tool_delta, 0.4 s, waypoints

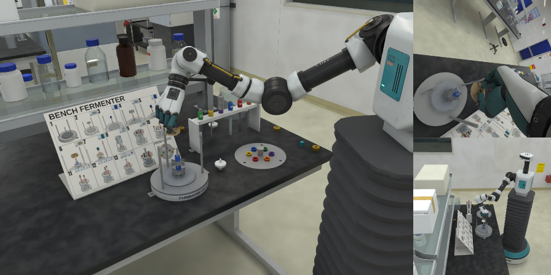R -134 499 1009, -23 97 4, -18 0 -98, 5, tips 18 32 107, 18 60 108, 6 45 63, -10 42 56, -22 42 51. Base. Camera 710, -2 46 89, 100 4 0

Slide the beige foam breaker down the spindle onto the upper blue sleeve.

R493500507500501500495t500505497i502492496m500499501r500500500l501499501 B483505494
